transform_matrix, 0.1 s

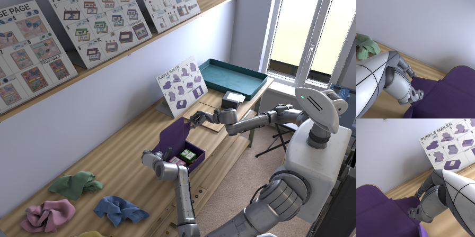R 688 -162 164, 48 72 -50, 83 -55 0, 9, tips 16 32 134, 17 68 136, 7 47 80, -11 44 71. L 716 116 164, 34 -80 -50, -92 -39 0, 12, tips 15 -31 134, 17 -71 135, 7 -47 80, -11 -43 71. Base. Camera 36 859 1172, 46 -64 -62, -82 -58 -1
right matrix: 0.274 0.835 0.478 0.688 0.417 -0.551 0.723 -0.162 0.867 0.001 -0.499 0.164; gripper: 0.009; thumb: 0.016 0.032 0.134; index: 0.017 0.068 0.136; middle: 0.007 0.047 0.080; ring: -0.011 0.044 0.071
left matrix: 0.193 -0.921 0.339 0.716 -0.460 -0.390 -0.797 0.116 0.866 -0.002 -0.499 0.164; gripper: 0.012; thumb: 0.015 -0.031 0.134; index: 0.017 -0.071 0.135; middle: 0.007 -0.047 0.080; ring: -0.011 -0.043 0.071
base: 0.000 0.000 0.000

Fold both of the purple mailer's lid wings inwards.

right matrix: 0.274 0.835 0.477 0.688 0.417 -0.550 0.723 -0.162 0.867 0.001 -0.499 0.164; gripper: 0.003; thumb: 0.016 0.035 0.135; index: 0.017 0.062 0.136; ring: -0.011 0.044 0.072
left matrix: 0.193 -0.921 0.339 0.716 -0.461 -0.390 -0.797 0.116 0.866 -0.002 -0.499 0.164; gripper: 0.007; thumb: 0.015 -0.033 0.134; index: 0.017 -0.067 0.135; ring: -0.011 -0.043 0.070
